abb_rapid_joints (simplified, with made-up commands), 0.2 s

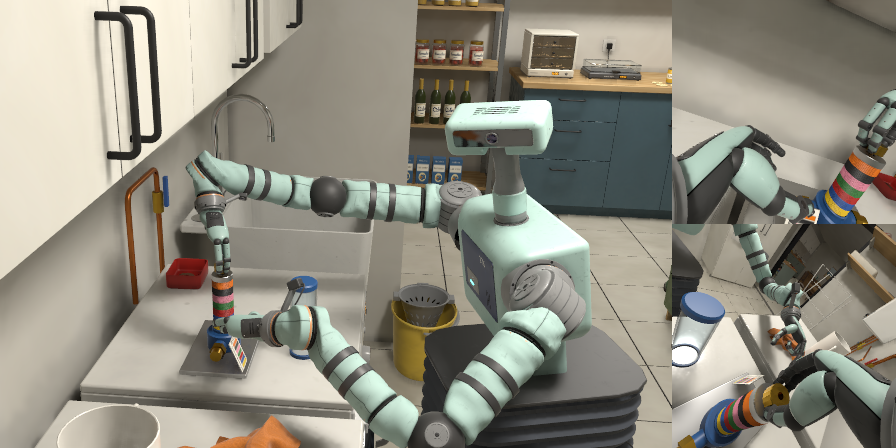R joints 97 34 -40 37 142 -121 -25, 635 -121 202, -1 1 -100, -9 100 1, 21, tips 12 20 105, 20 54 105, 5 54 105. L joints 54 36 -29 102 58 -53 102, 614 21 149, 14 -90 -40, -99 -15 0, 41, tips 13 -3 104, 12 -76 105, 5 -37 62. Torso joints 196. Base. Camera 642 1286 832, -16 -92 -36, -99 16 2
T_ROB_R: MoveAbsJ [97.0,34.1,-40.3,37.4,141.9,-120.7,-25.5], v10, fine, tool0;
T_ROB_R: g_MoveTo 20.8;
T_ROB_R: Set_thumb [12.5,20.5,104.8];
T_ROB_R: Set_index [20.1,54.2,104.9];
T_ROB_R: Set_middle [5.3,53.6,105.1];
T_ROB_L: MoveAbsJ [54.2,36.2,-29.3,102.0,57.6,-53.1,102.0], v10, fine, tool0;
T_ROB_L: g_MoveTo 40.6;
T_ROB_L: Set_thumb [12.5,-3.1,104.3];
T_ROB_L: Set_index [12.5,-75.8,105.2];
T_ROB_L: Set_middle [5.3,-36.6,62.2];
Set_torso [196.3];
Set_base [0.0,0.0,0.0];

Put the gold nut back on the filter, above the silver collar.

T_ROB_R: MoveAbsJ [91.6,41.0,-41.4,55.0,132.6,-105.8,-12.2], v400, fine, tool0;
T_ROB_R: g_MoveTo 6.3;
T_ROB_R: Set_thumb [15.7,42.6,98.2];
T_ROB_R: Set_index [18.4,42.6,100.9];
T_ROB_R: Set_middle [5.4,44.4,101.2];
T_ROB_L: MoveAbsJ [54.2,36.2,-29.3,102.1,57.6,-53.2,102.0], v10, fine, tool0;
T_ROB_L: g_MoveTo 40.2;
T_ROB_L: Set_thumb [12.5,-3.2,104.4];
T_ROB_L: Set_index [12.6,-75.5,104.9];
T_ROB_L: Set_middle [5.3,-36.1,62.0];
Set_base [0.1,0.1,0.0];
